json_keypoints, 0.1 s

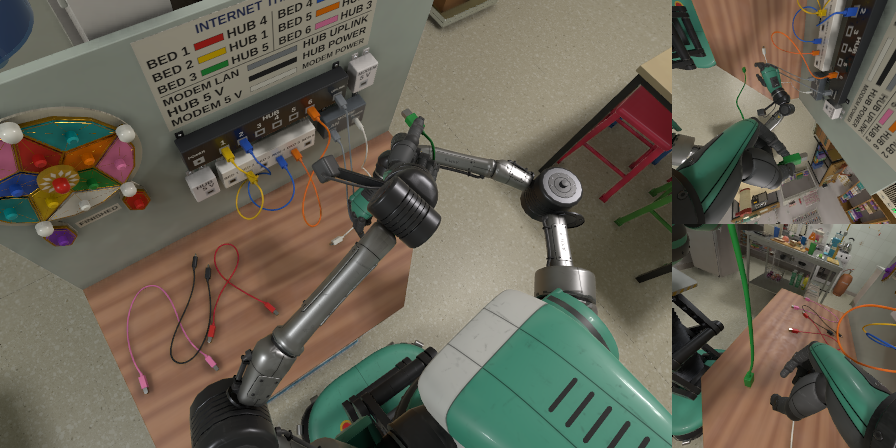R 468 -102 144, -35 -2 -94, 0 100 -2, 16, tips 15 25 125, 15 69 125, 7 43 74, -10 40 66, -21 39 60. L 462 -91 573, 57 -82 -1, 0 -1 100, 1, tips 16 -36 125, 16 -58 126, 7 -45 62, -10 -43 56, -22 -42 51. Base. Camera 237 261 1099, 28 -29 -92, -55 -83 9
{"right": {"points": [509.8, -100.3, 256.5, 468.2, -120.1, 144.3, 468.3, -84.2, 143.6], "thumb": [15.2, 25.2, 124.7], "index": [15.3, 68.8, 125.4], "middle": [6.5, 43.4, 74.3], "ring": [-9.9, 40.3, 65.9], "little": [-21.0, 39.0, 60.2]}, "left": {"points": [393.0, 7.5, 573.9, 462.0, -90.8, 583.0, 462.0, -90.6, 562.4], "thumb": [15.9, -35.9, 124.7], "index": [15.7, -58.0, 125.8], "middle": [6.7, -45.2, 62.3], "ring": [-9.9, -43.2, 55.5], "little": [-21.9, -42.0, 50.6]}, "base": [0.0, 0.0, 0.000]}

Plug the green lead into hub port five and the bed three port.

{"right": {"points": [506.0, -98.4, 251.8, 462.6, -120.9, 140.7, 461.9, -84.1, 139.6], "thumb": [15.2, 24.8, 124.7], "index": [15.1, 68.8, 125.4], "middle": [6.3, 44.1, 74.3], "ring": [-11.2, 42.6, 68.8], "little": [-21.1, 39.1, 58.3]}, "left": {"points": [391.5, 13.1, 574.5, 459.6, -85.8, 583.5, 459.6, -85.6, 563.1], "thumb": [17.3, -50.8, 119.7], "index": [17.8, -43.7, 120.6], "ring": [-10.1, -43.5, 55.4], "little": [-21.5, -42.0, 50.6]}}
